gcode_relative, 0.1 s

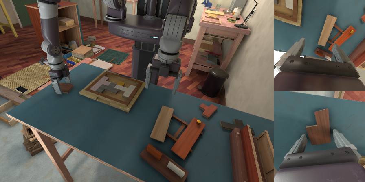R 434 -346 840, -1 0 -100, -98 -18 0, 90. L 479 171 1023, 0 0 -100, 0 100 0, 94. Base. Camera 941 182 1372, -75 -17 -64, -28 96 8

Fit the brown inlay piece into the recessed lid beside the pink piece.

T1 G91 G1 X-0.1 Y0.0 Z0.3 A0.0 B0.0 C0.0 S63.6
